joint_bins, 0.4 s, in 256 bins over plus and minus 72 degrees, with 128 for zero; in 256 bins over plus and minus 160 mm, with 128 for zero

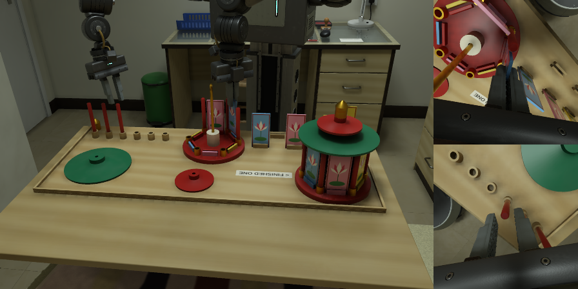R joints 105 38 -113 88 -65 16 -108, 593 -289 144, 7 19 -98, 94 -35 0, 24. L joints 113 4 -121 100 -58 18 51, 502 59 145, 0 0 -100, -72 69 0, 3. Torso joints 695. Base. Camera 1472 455 595, -79 -37 -49, -40 91 -4

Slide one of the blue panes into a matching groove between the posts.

128 128 128 128 128 128 128 55 128 128 128 128 128 128 128 0 128 128 128 128
